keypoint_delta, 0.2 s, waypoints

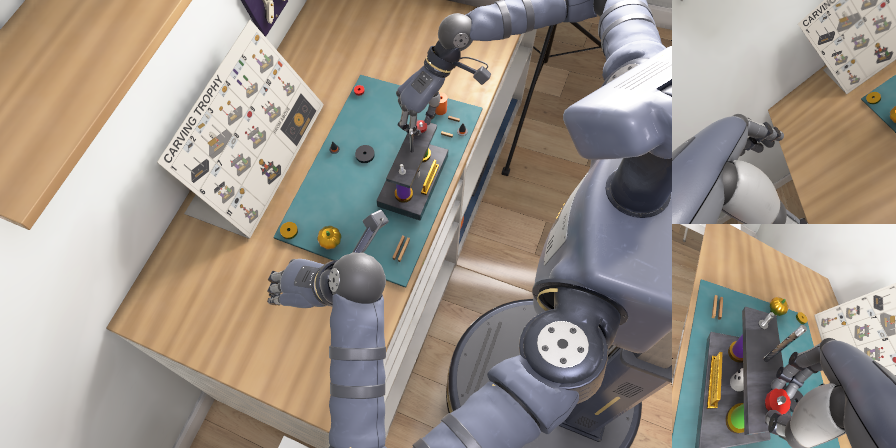R 37 1151 826, -1 100 -2, -81 -2 -58, 19, tips 16 30 124, 24 64 125, 7 64 125, -10 43 56, -22 42 50. L -161 952 362, 0 100 0, 91 0 -42, 96, tips 15 12 123, 21 -106 124, 4 -106 125, -13 -107 122, -28 -104 102. Base. Camera 2114, -12 88 45, 99 13 0

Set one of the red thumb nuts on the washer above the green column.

R500501500488500491512501509t500515495i498490497m499496499r500500500l501500500 B500500500
